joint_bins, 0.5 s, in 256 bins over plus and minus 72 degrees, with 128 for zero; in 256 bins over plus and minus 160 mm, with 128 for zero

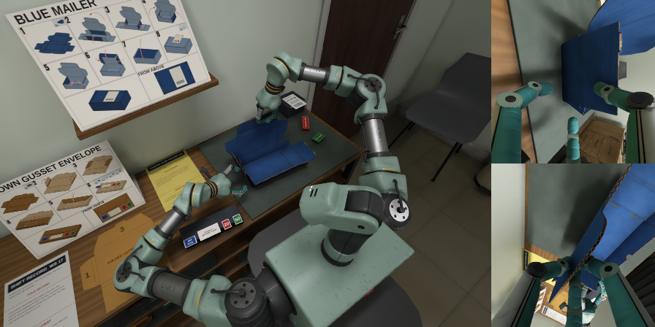R joints 119 35 -101 82 -98 99 24, 580 -171 238, 20 21 -96, -97 15 -17, 0, tips 0 -7 146, 6 5 145, -3 6 145. L joints 65 44 -65 122 -119 58 1, 476 17 85, 26 -78 -57, 42 -43 80, 68, tips 0 42 146, 36 -21 146, -36 -21 147. Torso joints 285. Base. Camera -42 234 862, 57 -29 -77, -52 -85 -6

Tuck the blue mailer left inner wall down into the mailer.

128 128 128 128 128 128 128 74 128 128 128 128 128 128 128 128 128 130 123 126 133 111 136 143 124 128 128 129 128 128 128 128 128 128 128 128 128 128
